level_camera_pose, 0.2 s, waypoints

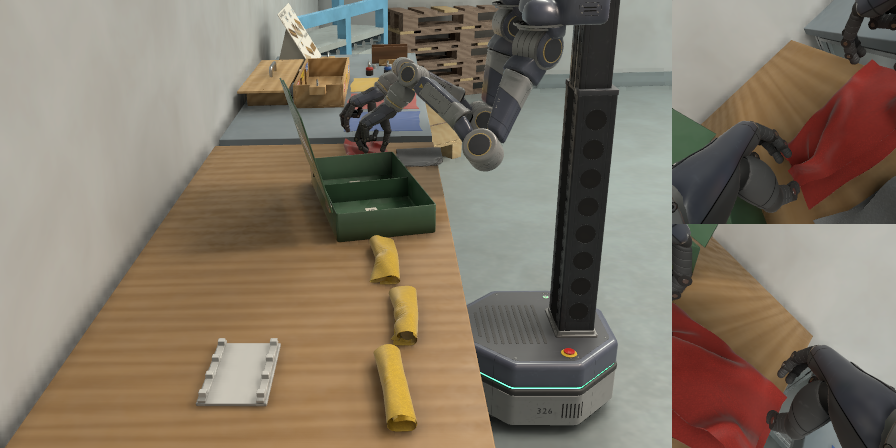R 42 649 2338, -23 97 -5, -95 -24 -21, 45, tips 15 17 125, 24 77 125, 6 77 125, -10 40 66, -22 39 60. L 86 648 2124, 0 100 0, 99 0 -11, 32, tips 15 -23 124, 24 -70 125, 6 -70 125, -10 -40 66, -22 -39 60. Base. Camera 1542, -1 38 92, 100 4 0
R510662835477597495405476479045t500500500i500500500m500500500r500500500l500500500 L522662781500600500599500489032t500500500i500500500m500500500r500500500l500500500 B500500500

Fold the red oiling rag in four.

L521663782500600500600500491032
